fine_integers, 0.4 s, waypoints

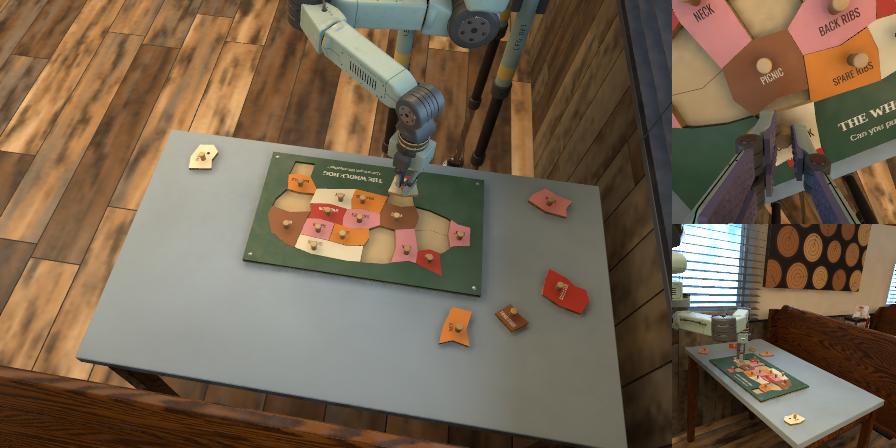R 546 -95 85, 1 0 -100, -45 -89 0, 12. Base. Camera 1262 -141 1069, -51 -8 -86, -16 99 0
54633,-9513,8525,-30546,7260,-75,1198,0,0,0

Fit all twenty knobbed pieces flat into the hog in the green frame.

54715,-9478,8456,-30573,7266,-14,804,294,129,1
